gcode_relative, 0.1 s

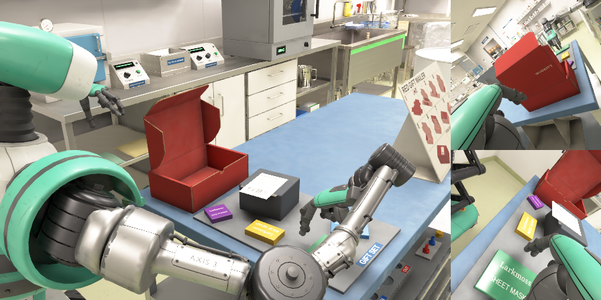R 517 -350 906, 0 1 -100, -5 100 1, 93, tips 15 -7 124, 24 101 126, 6 101 125, -10 41 66, -22 39 60. L 449 397 1027, 18 -37 -91, -40 82 -42, 96, tips 15 12 123, 23 -104 125, 6 -106 126, -10 -40 66, -22 -39 60. Base. Camera -138 -721 1424, 64 66 -39, 70 -71 -3

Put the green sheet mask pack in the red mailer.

T1 G91 G1 X0.3 Y-0.8 Z-10.1 A0.0 B0.0 C0.0 S92.7
